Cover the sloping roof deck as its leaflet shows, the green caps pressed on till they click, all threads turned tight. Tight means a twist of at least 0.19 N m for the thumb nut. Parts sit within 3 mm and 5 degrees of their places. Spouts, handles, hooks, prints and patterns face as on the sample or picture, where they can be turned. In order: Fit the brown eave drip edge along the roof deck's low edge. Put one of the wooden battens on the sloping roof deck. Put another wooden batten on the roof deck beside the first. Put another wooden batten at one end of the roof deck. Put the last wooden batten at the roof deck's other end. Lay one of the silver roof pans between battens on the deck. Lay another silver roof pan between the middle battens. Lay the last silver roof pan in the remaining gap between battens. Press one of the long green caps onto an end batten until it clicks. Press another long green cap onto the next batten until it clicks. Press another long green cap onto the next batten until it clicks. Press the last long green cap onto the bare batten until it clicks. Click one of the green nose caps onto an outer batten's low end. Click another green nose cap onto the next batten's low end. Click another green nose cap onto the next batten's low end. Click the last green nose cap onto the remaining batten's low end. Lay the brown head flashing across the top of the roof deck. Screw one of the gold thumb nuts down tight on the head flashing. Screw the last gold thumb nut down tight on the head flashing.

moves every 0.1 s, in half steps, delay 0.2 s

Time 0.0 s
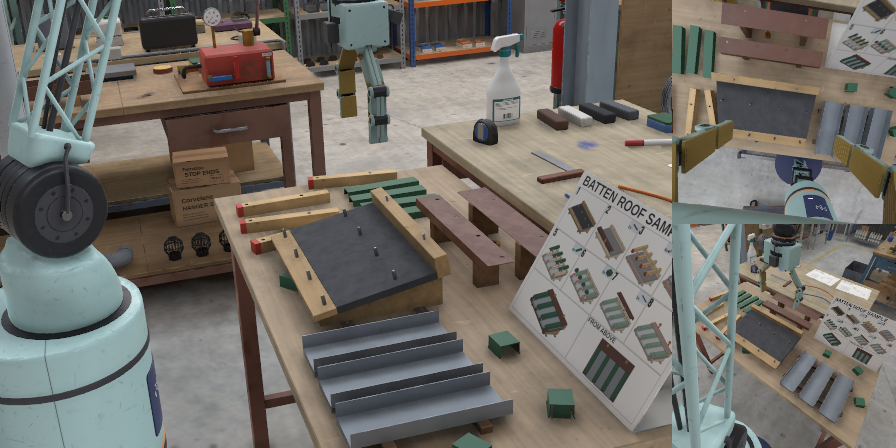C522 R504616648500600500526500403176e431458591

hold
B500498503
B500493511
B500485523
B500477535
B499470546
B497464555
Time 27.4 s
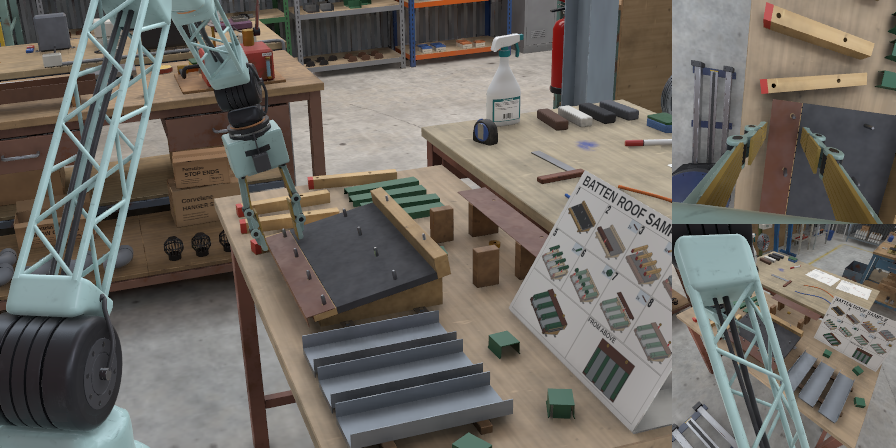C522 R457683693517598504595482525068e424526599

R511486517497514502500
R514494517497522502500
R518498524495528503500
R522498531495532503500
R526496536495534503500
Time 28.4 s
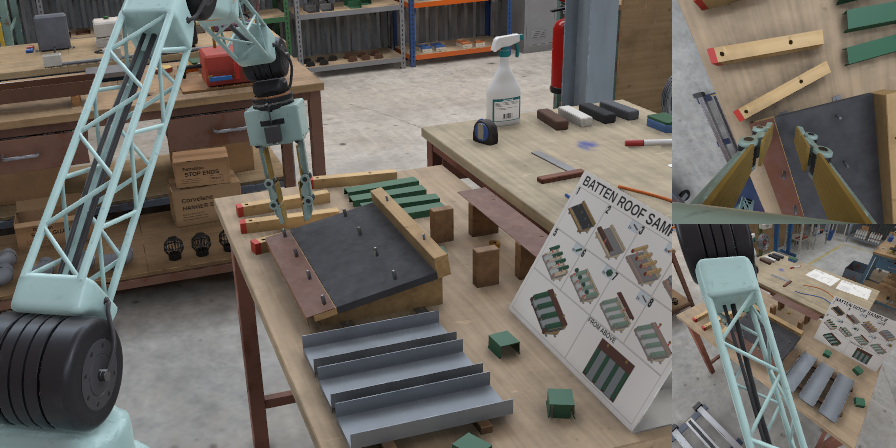C522 R466677705510599491598488482044e431540609

R527498537499534506500
R528498536499534506500
R528500536499534506500
R527500537501534504500
R528500539501534504500
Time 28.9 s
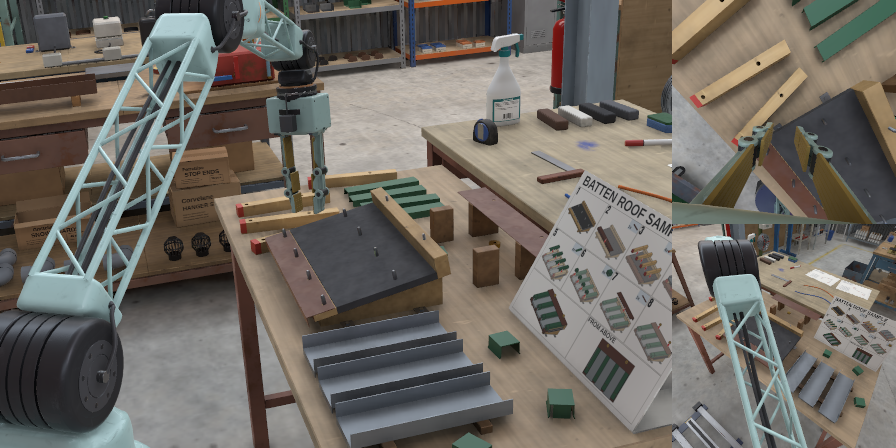C522 R473676715502599486588492452044e439555618

R528500539502534506500
R528500536502534506500
R524498537502534506500
R522500534502534506500
R519504526503532508500
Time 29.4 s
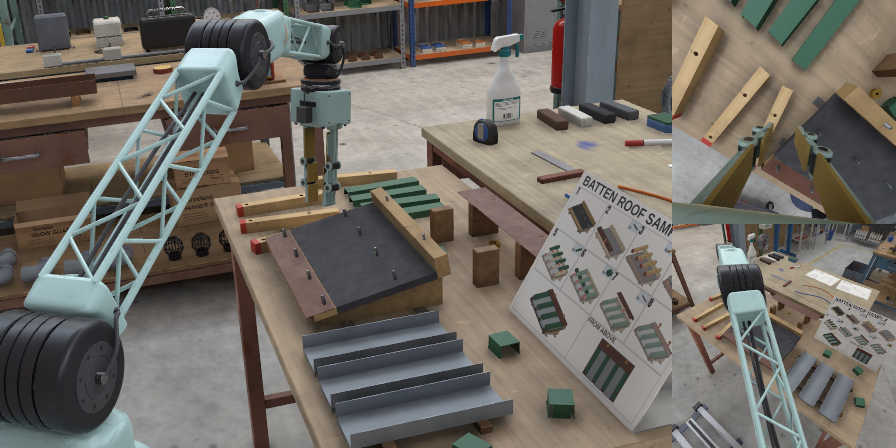C522 R481675726492599487566496425044e450577626

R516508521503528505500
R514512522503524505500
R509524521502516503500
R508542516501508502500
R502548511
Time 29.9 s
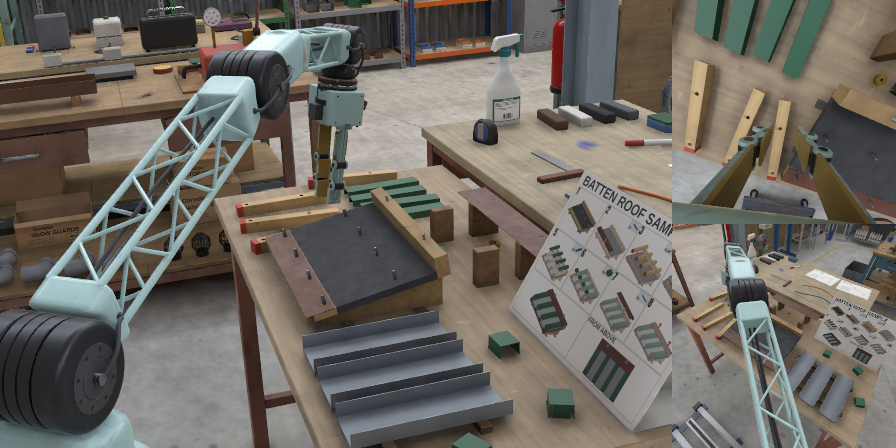C522 R485678732484598491547499412044e456590629

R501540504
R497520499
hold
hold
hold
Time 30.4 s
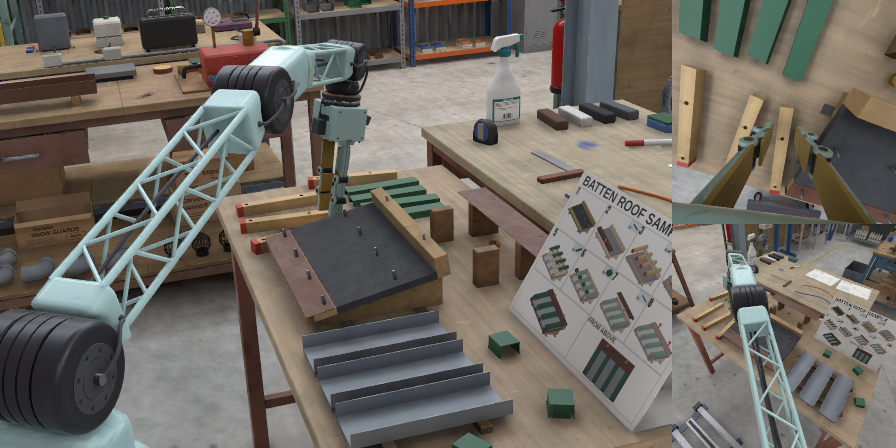C522 R485686733484598491546500411043e456594630

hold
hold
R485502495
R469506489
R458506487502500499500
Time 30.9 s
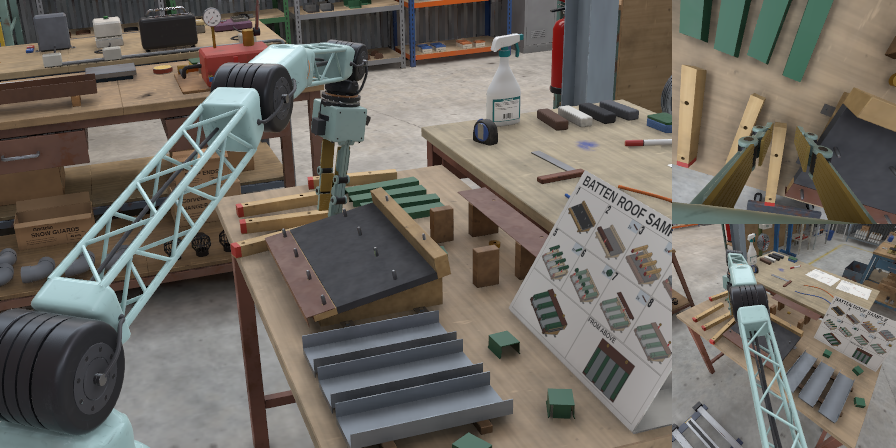C522 R484686732484598491546500411044e456592630

R459508488
R465514490
R473526491
R484534494
R492534495
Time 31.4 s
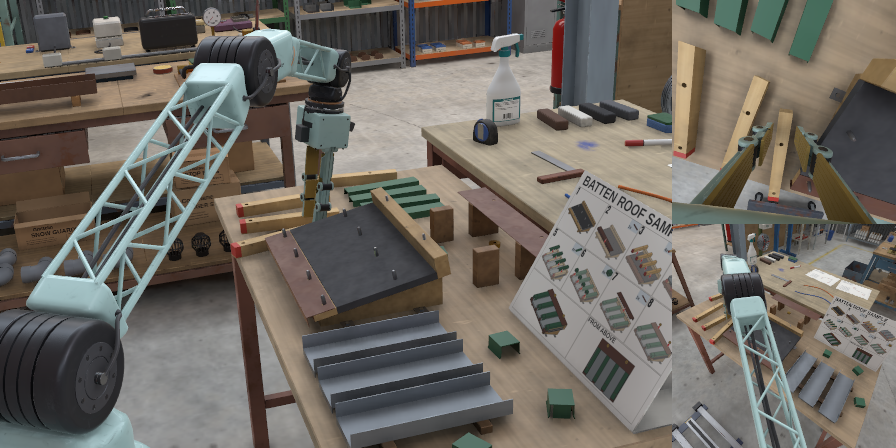C522 R475689730485599492546500411044e450581627

R496530498
R496524498
R497512499
hold
hold
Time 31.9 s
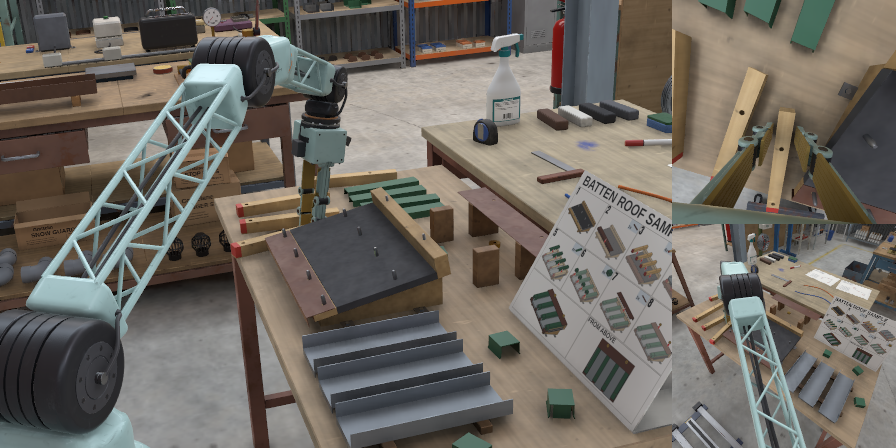C522 R473697729485598492546500411043e449581628

R500500500500500500473
hold
hold
hold
hold
hold
